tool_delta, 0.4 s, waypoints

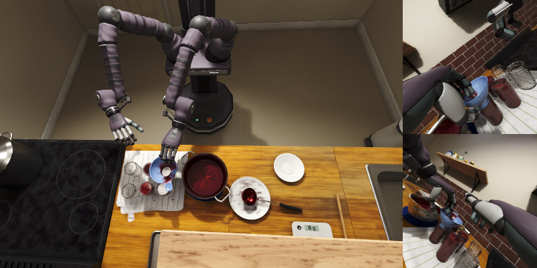R -371 819 328, 37 74 -56, 40 -67 -62, 0, tips 71 108 89, 22 80 119, 5 84 127, -13 77 120, -31 68 103. L -215 852 258, -20 85 -49, 33 53 78, 33, tips 15 -18 140, 21 -66 141, 4 -66 141, -12 -66 136, -27 -69 121. Camera 1003, -6 92 39, 100 7 0

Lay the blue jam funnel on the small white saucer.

R500500500500500500501t500500500i500500500m500500500r500500500l500500499 L500500514500500500501t500500500i500500500m500500500l500500500
